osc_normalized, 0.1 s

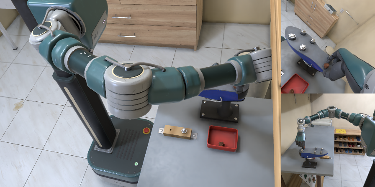R 587 -63 203, -1 -2 -100, -18 98 -1, 16, tips 15 25 124, 15 68 125, 6 44 74, -10 41 66, -22 40 59. Base. Camera 546 -635 896, -29 55 -78, 95 28 -16

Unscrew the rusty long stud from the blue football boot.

[-0.002, 0.002, 0.004, 0.006, -0.007, -0.173, 0.68, 0.000, 0.000, 0.000, 0.000, 0.000, 0.000, 0.000, 0.000, 0.000, 0.000, 0.000, 0.000, 0.000, 0.000, 0.000, 0.000, 0.000, 0.000]
